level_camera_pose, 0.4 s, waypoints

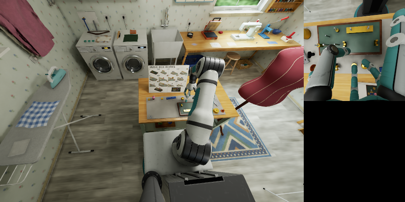R 386 812 568, 11 91 -41, -57 39 72, 44, tips 0 -30 147, 113 -37 129, 17 24 147, -17 24 147, -113 -37 129. Base. Camera 941, 1 84 54, 100 -1 0
R596703392511591459443539572044t500500500i500500500m500500500r500500500l500500500 B500500500

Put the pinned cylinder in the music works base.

R621708406500599488477512596044t500500501
